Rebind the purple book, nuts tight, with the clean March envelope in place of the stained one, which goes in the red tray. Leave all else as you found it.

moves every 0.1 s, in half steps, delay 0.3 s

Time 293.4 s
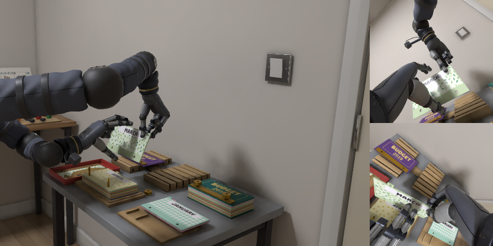C512 R473573539470592476570539560000t515541624i525552625m506554625r490543556l478542551e457527457 L455579541572541556469591473096t515512623i524394624m506393626r490459566l478461559e370597574

L516506510
L510508512
L507506512
L505504506
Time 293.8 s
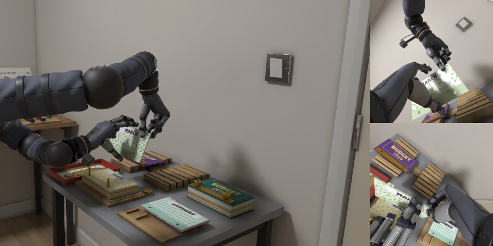C512 R474573539470592476570539560000t514541624i523553625m506554625r490543556l478542551e457527457 L459580543563543565468590471096t515512623i524394624m506393626r490459566l478461559e374596569

hold
hold
Lt500496501i500508502m500505500
hold
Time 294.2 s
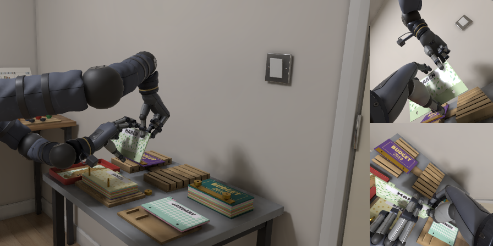C512 R473573540470592476570539560000t514541624i523553625m506554625r490543556l478542551e457527457 L461581545563543565468590471096t515512623i524394624m506393626r490459566l478461559e373596570

Lt500495501i500507501m500504500
Lt500498501i499500500m500504500
Lm500504500
Lt500496501i500502501m500500499
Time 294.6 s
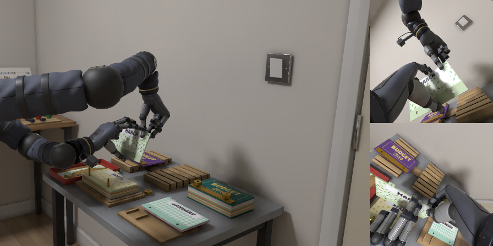C512 R473573540470592476570539560000t514541624i523553625m506554625r490543556l478542551e457527457 L461581545563543565468590471095t515509624i524400625m506398626r490459566l478461559e373596570

Lt500491502i500505501m500501500r500500499l501500499
Lt500487502i500507501m500504500r500500497l501500497
Lm500505501
Lr500500497
Lr500500497l500500498
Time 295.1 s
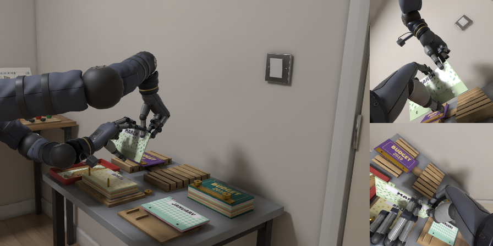C512 R473573540470592476570539560000t514541624i523553625m506554625r490543556l478542551e457527457 L461581545563543565468590471093t515508624i524400625m506399625r490459565l479461559e373596570

Li499507501l500500498
Lr500500497l500499498
Lt500492502i500505501m500503500
Rt504520492m500491495 Lt500497501i500502501m500501500r500500501l501500500
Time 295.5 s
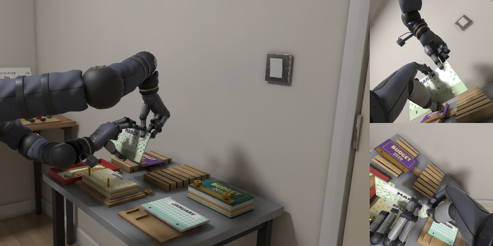C512 R473573539470592476570539560000t514541624i523553625m506554625r490543556l478542551e457527457 L461581545563543565468590471092t515507624i524400625m506400626r490460561l479460556e373596570

Lt500501500i500499500m500499500l500501501
Lt500502500i500498500m500498500
Lt500502499i500496499m500496500
Lt500502499m500496500
Lm500498500
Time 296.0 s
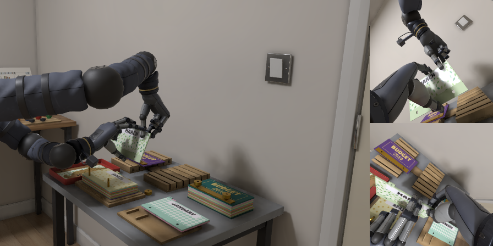C512 R473573539470592476570539560000t515540624i523553625m506553625r490543556l478542551e457527457 L461581545563543565468590471095t515509624i524399625m506399625r490460561l479460555e373596570

Li500499500r500500502l501500502
Lr500500503
Lr500499503l500500502
Lr500500502l500500502
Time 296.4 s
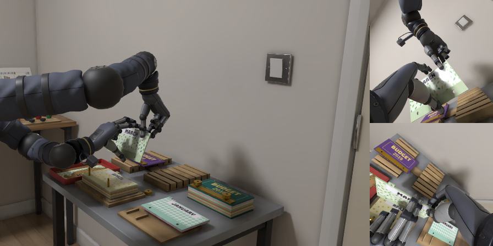C512 R473573539470592476570539560000t515540624i523553625m506553625r490543556l478542551e457527457 L461581545563543565468590471096t515511623i524396624m506396626r490460561l479461556e373596570

Lr500500502
Ll500500502
hold
hold
L501502502
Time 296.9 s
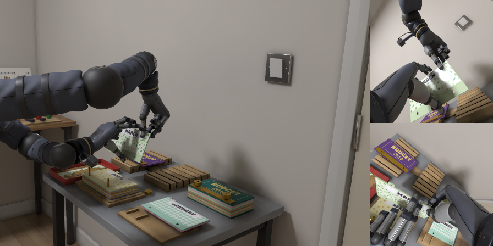C512 R473573539470592476570539560000t515540624i523553625m506553625r490543556l478542551e457527457 L461581545563543565468590471096t515511623i524395624m506396626r490460565l478461559e373596570

L503502503502500499500t500493502i500506501m500504500
Li500507501
Lm500504500
Lt500499501i500501501m499500500
Lt501494502i500503501m500502500l501500499
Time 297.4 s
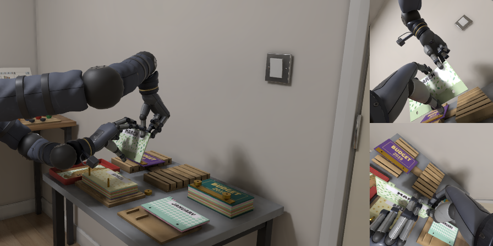C512 R473573539470592476570539560000t515540624i523553625m506553625r490543556l478542551e457527457 L461581545563543565469590471096t515509624i524399625m506398625r490460566l478461560e373596570

Lt501490502i500506501m500504500r500500497l501500497
Lt501489502
Lt500489502i500506501m500505500r500500497l501500497
Lr500500497l501500498
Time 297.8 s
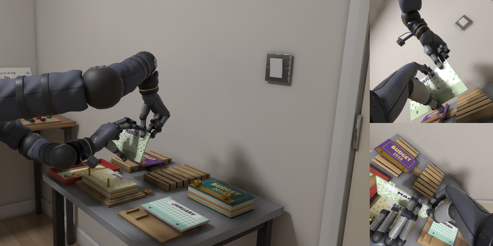C512 R473573540470592476570539560000t515540624i523553625m506553625r490543556l478542551e457527457 L461581545563542565469591471093t515508624i524400625m506400625r490460565l479461558e373596570

Ll500500498
L500500500r499500497l500500498
Lt500492502i499505501m500503501r500500498
Lt500497500i500502500m500501500r500500501l501500500
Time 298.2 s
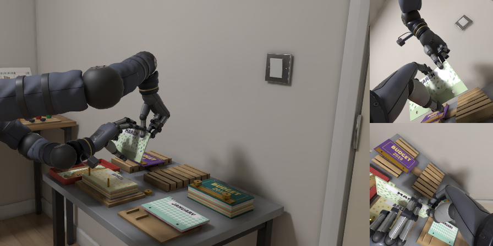C512 R473573539470592476570539560000t515540624i523553625m506553625r490543556l478542551e457527457 L461581545563542565469591471092t515507624i524400625m506400625r491460561l479461555e373596570

Lt500501500i500499500m500499500l500500501
Lt500502500i500498500m500498500
Lt500503499i500496500m500496500l500500501
Lt500503499i500496499m500495500
Li500497499m500496500r500500502l500500502
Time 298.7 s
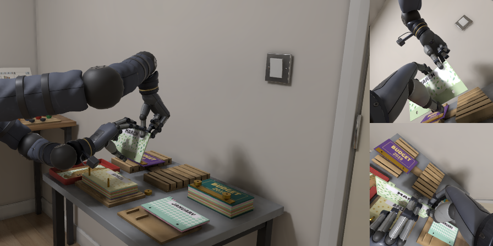C512 R473573539470592476570539560000t515540624i523553625m506553625r490543556l478542551e457527457 L461581545563542565469591471094t515509624i524400625m506400625r491460561l479461555e373596570

hold
Ri498490496 Lt501500500r500500502l500500502
Lr500500502l500500502
hold
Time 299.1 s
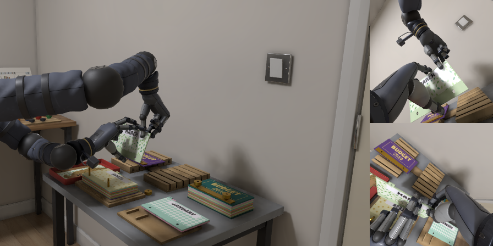C512 R473573539470592476570539560000t515540624i523553625m506553624r490543556l478542551e457527457 L461581545563542565469591471096t514512623i524398625m506394625r491460562l479461556e373596570

Lr500500502l500500502
hold
hold
hold
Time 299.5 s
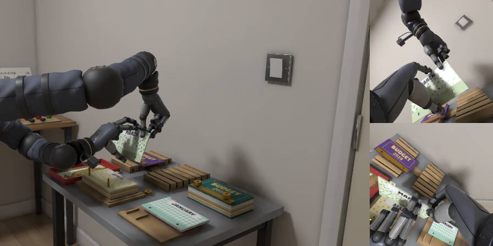C512 R473573539470592476570539560000t515541624i523553625m506553624r490543556l478542551e457527457 L461581545563542565469591471096t515512623i524398626m506394625r491460565l478461559e373596570

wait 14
Rt502520492i498489495m499492496
hold
hold
hold
hold
hold
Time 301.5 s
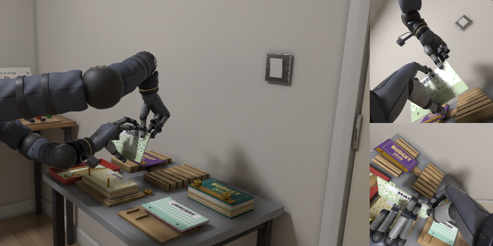C512 R473573539470592476570539560000t514541624i523553625m506553625r490543556l478542551e457527457 L461581545563542565469591471096t515512623i524397625m506394625r491460566l478461560e373596570

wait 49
L501500504498504494500
L501502507494508489500
hold
L500500503497502497500
L500500500
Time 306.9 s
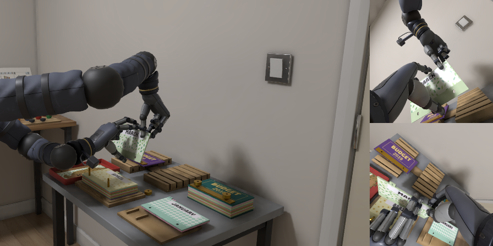C512 R473573539470592476570539560000t514541624i523553625m506553625r490543556l478542551e457527457 L461581545566541563471591471096t515512623i524396625m506394625r491460566l478461560e372596571

Lt500492502i500504501m500505500
hold
Lt500496501i500503500m500505500
Lt500497501i500496499m500505500
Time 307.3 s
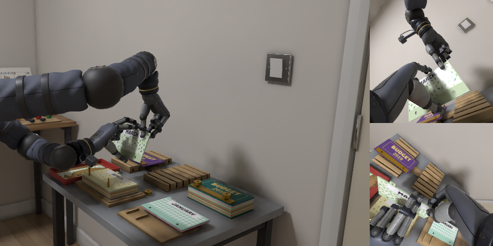C512 R473573539470592476570539560000t514541624i523553625m506553625r490543556l478542551e457527457 L461582546568541561472591469096t515512623i524396625m506394625r491460566l478461560e371596572

Lt500493502i500498499m500501500
Lt500487502i500501500m500502500r499499498l501500498
Lt500486503i500503501m500503501r500500497
Lt501489502i500503501m500506501r500500497l501500497
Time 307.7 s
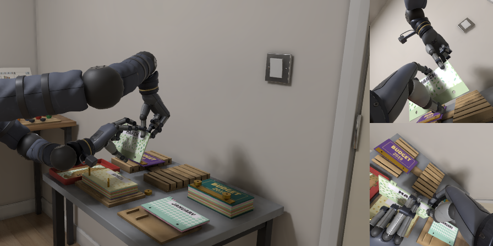C512 R473573540470592476570539560000t514541624i523553625m506553625r490543556l478542551e457527457 L461582546568541561472591469095t515510624i524399626m506400625r491460566l478461560e371596572

Lt502489502i500505502m500508501r500500497
Lr500500497l501500497
Lm500507500r500500497
hold
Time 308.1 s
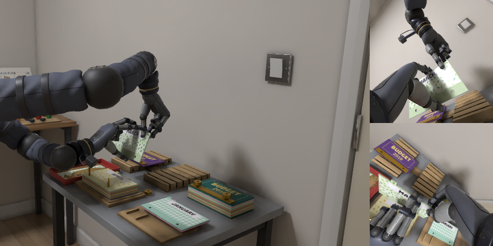C512 R473573540470592476570539560000t514541624i523553625m506553625r490543556l478542551e457527457 L461582546568541561472591470093t514506624i524398626m506399626r490460563l479461557e371596572

Lt501487502i500503501m500505500r500499497l500500498
Rt501510496i500494498m500496498
Rt501500500i500499500m500499500
Rt500498500i500502500m500501500 Lr499499498l500499498
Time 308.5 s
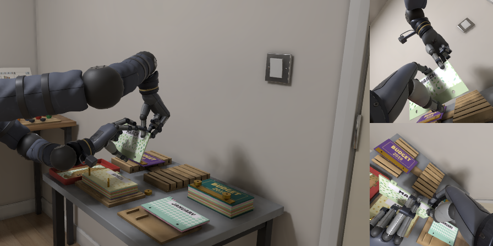C512 R473573540470592476570539560000t514541624i523553625m506553625r490543556l478542551e457527457 L461582546568541561472591470093t515508624i524400626m506401626r491460560l480461554e371596572

Rt500498500i499503500m500503500
Rt500497500i500504500m500504500
Rt500492500i500508500m500508500r500499502l500499501
Rt500491500i500508500m500509500r500500504l501497503 Lr500498499l500499499
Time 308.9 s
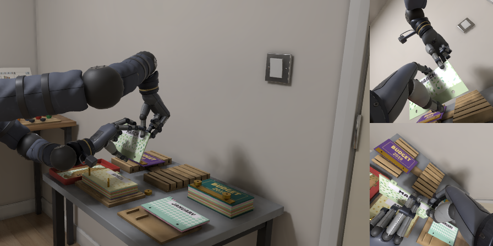C512 R473573540470592476570539560001t514538624i523555625m506555625r490543556l478542551e457527457 L461582546568541561472591470093t515507624i524399626m506400626r490459557l479460552e371596572

Ri500506500r500499504l500499504
Rt501496500i501503500r500498506l500499503
Rr500498505l501499506
Rr500499504
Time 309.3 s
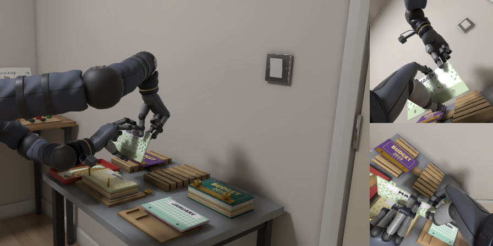C512 R473573540470592476570539560015t514532624i523562625m506562625r490542558l478541552e457527457 L461582546568541561472591470092t516507624i524399626m506400626r490458556l479459551e371596572

hold
R503490503r500500502
R509472508 Lt499489502
R518464503
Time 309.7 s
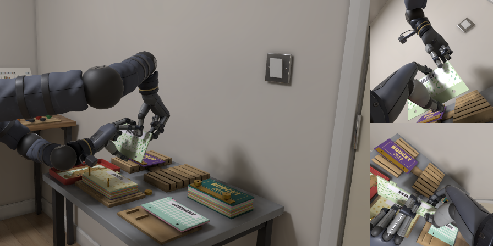C512 R473573539470592476570539560022t515528624i524565625m506566625r490540565l479539559e457527457 L461582546568541561472591469092t516507624i524399626m506400626r490457555l478459551e371596572

R528470487
R533486462505500496500t500491500i500509500m500509500 L497502497492502509500e503496500
R538504433510500490500t500488500i500512500m500512500 L492508491479502525500
R527522410516500479500e508512377 L487510487468500540500
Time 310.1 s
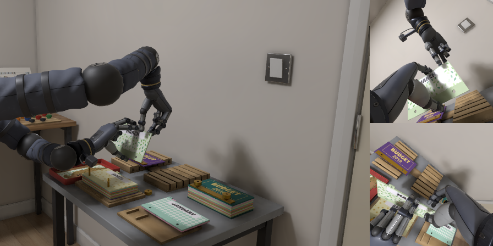C512 R476568540470592476570539560022t515528624i524565625m506566625r490540566l479539559e457525458 L461582546568541561472591469093t515507624i524399626m506400626r490457555l478459551e371596572

R504536404524500470500e497524349 L484516484460500552500
R486538413527500467500 L483518486453500557500e524490472
R481534430525500471500 L483520486452500558500e539464494
R486524455516498479500 L485520489455502553500e542452510
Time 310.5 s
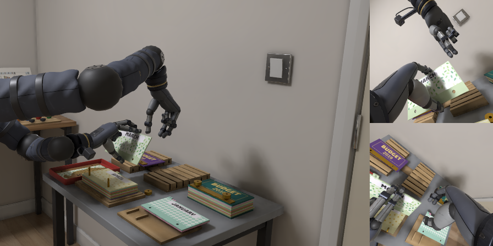C512 R483570525481597484573525563044t515517624i524576625m506577625r490540566l479539559e458528434 L459585544557565551454576455093t515507624i524399626m506400626r490457555l478459551e373597568

R493512479 L488516492463502543500e532460510
R497504497502500499500 L491514495471500534500e517484489
L494510492476500530500e498536419
L494524492479500528500e486554398
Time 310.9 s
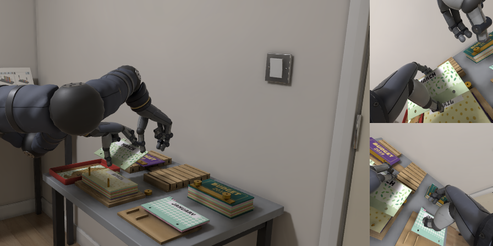C512 R481576513500600500575500566046t515516624i524577625m506577625r490540566l479539559e454533416 L455590540525594524431534436093t515507624i524399626m506400626r490457555l478459551e380590568

L492540494481500524500e485536435
R500498500 L496536498489500515500e489514480
L498526501e494506502
L500514503e496502508
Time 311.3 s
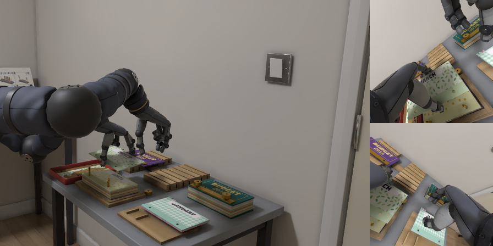C512 R481577513500600500576500565046t515516624i524577625m506577625r490540566l479539559e454533416 L452594538505600508426509433093t515507624i524399626m506400626r490457555l478459551e379595555

Lt501489502
hold
hold
hold
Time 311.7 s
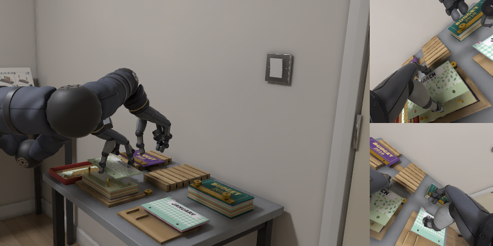C512 R481576513500600500576500565046t515516624i524577625m506577625r490540566l479539559e454533416 L452600538498600503426501433093t515507624i524399626m506400626r490457555l478459551e377597554

hold
hold
R497498500
hold
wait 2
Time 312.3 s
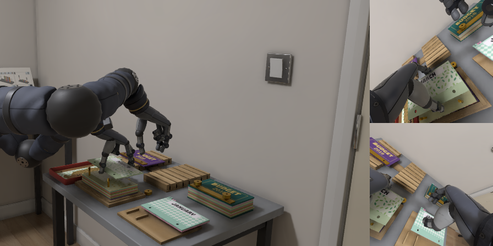C512 R481576513499600500576500565046t515516624i524577625m506577625r490540566l479539559e454533416 L452599538499600503426501433093t515507624i524399626m506400626r490457555l478459551e377597554

L484498490496500495500e490508510
L471498480492502491500
L476502486
L491506495e495502512
L502508499e501494517
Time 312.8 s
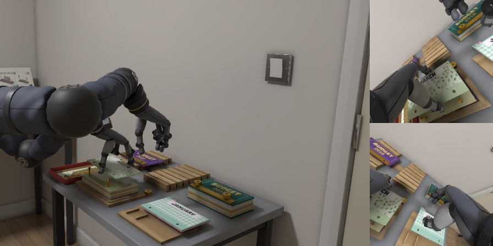C512 R480576513499600500576500565046t515516624i524577625m506577625r490540566l479539559e454533416 L451599537500600502426501433093t515507624i524399626m506400626r490457555l478459551e377598555

L503508500e501494517
L500508500e500496516
L498508501e500496516
L498512501e497498515
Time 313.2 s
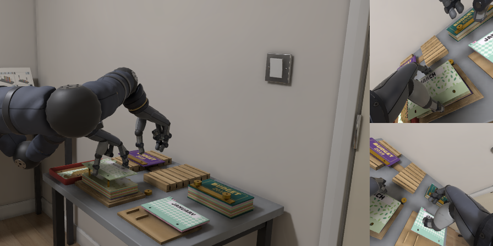C512 R480576513500600500576500565046t515516624i524577625m506577625r490540566l479539559e454533416 L448601535503600500426502433093t515507624i524399626m506400626r490457555l478459551e375599558

L500520500e496500517
L500528500e494498521
L500530500t500492502i500503501m500505501e492498525
L498518501t500497500i500501500m500502500e496498517
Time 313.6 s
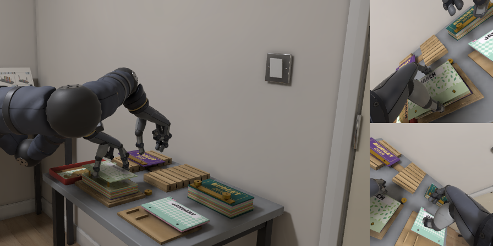C512 R480576513500600500576500565046t515516624i524577625m506577625r490540566l479539559e454533416 L448603535503600500426502433093t515507624i524399626m506400626r490457555l478459551e374598560

L500506500t500501500i500499500m500499500e498500507
Lt500502500i500498500m500498500
Lt500503500m500496500
hold
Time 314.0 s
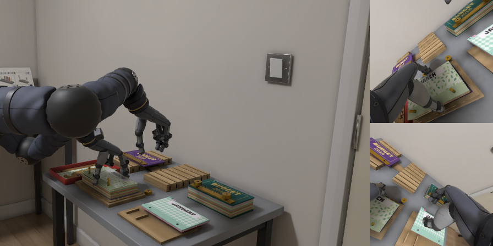C512 R480576513500600500576500565046t515516624i524577625m506577625r490540566l479539559e454533416 L448608535503600500426502433093t515507624i524399626m506399626r490457555l478459551e373598564

Lt500502500i500498500r500501502l500501501
Lr500504503l500502505
Li500499500m500499500r500501505l500501504
Lr500501504
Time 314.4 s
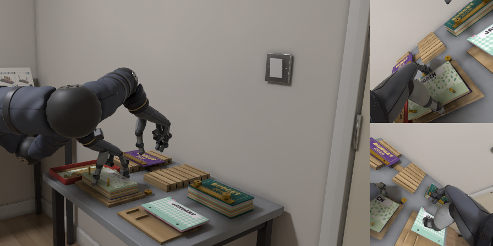C512 R480576513500600500576500565046t515516624i524577625m506577625r490540566l479539559e454533416 L448608535503600500426502433096t515511623i524397625m506396626r490457556l478459551e373598564

Lr500500506l501501504
Li500499500r500501505l501501504
Lr500500504l501501504
hold
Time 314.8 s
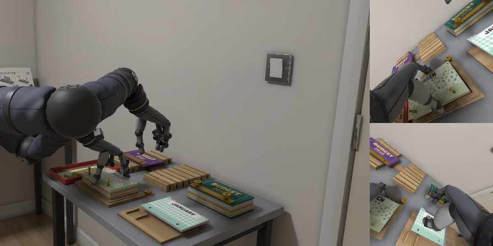C512 R480576513500600500576500565046t515516624i524577625m506577625r490540566l479539559e454533416 L448608535503600500426502433096t515512623i524396625m506395626r490459560l478460555e373598564

hold
R518510478501502502500 L500492500
R538520455505504503500 L500480500e511484514
R553530435507506505500 L500462497e521472516
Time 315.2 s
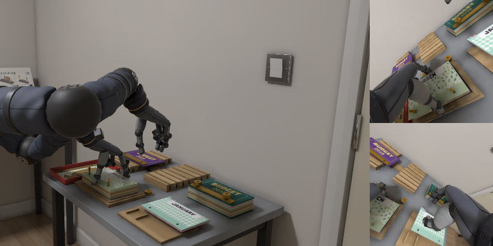C512 R480576513500600500576500565046t515516624i524577625m506577625r490540566l479539559e454533416 L448608535503600500426502433096t515512623i524397625m506395626r490460566l479461559e373598564

R561534426508508506500 L503448497500500500500t500493501i500503500m500503499e536444538
R564536424508508506500 L514448489497498500500t500485501i500511500m500511499e544426541
R566534422508508506500 L530458483495496497500m500511500e545426523
R566536422508508506500 L556478464492494494500t500491501i500506499m500513501e544434497
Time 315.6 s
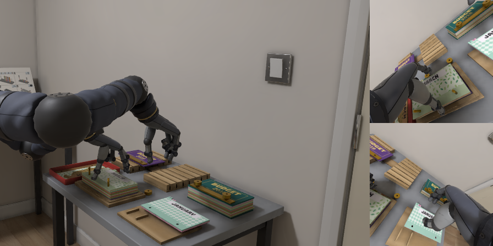C512 R490582501496600504578500562046t515516624i524577625m506578625r490540566l479539559e450537406 L448601534503600499425502433096t515511623i524398626m506396625r490459566l479461559e378591569

R564536421509508505500 L578496446490492490500i500508499m500513500e549434478
R566536422509508505500 L590506439488492492500t499498498i500511500m500512500e549434465
R564538424508508506500 L589510442487492490500t500492500i500511500m500511500e545436457
R556546433507506505500 L580518447488492489500t500490500i500505500m500505500e538438458
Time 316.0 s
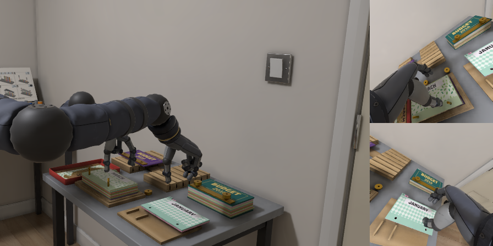C512 R503589486492599510581501558046t515516624i524577625m506578625r490540566l479539559e446539399 L457595529506600496428502431072t515496626i524408626m506409626r490459566l479461559e385580571

R545554447505504503500 L568530454490492490500t500490500i500505500m500504500e530448457
R526564468 L544550472t501487499i499508499m500508498r500500499l500499499e516470472
R508566491500502500500t500498500i500502500m500502500 L520564486497498497500t500500499i500501500m500499500r500500501l500499500e505488488
R494546508 L509550492t500502500i500497500e502500490
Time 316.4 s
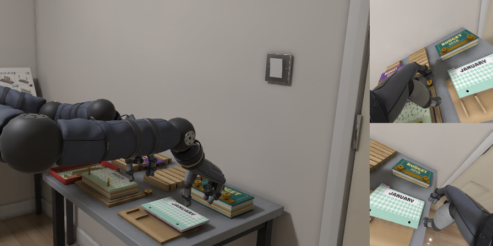C512 R515598471488598516584501554046t515516624i524577625m506578625r490540566l479539559e443542395 L475599516513598488433500426052t515488625i524420626m506421625r490459566l479461559e395566562

R487518516 L510524487t499505500r500500501l500500501e503500482
R489502512502500499500 L507506489
hold
L500500500
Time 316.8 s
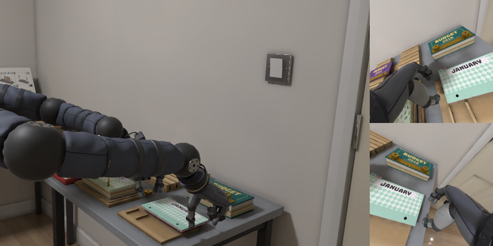C512 R517609470488598517584501554049t515515624i524579625m506579625r490540566l479539559e443546396 L480609513515598486434500425048t515485624i523422625m506421625r490460566l479460559e398562557

hold
R498502501 L500502500
R500516500 L501514502
R501528502 L503528503499502498500
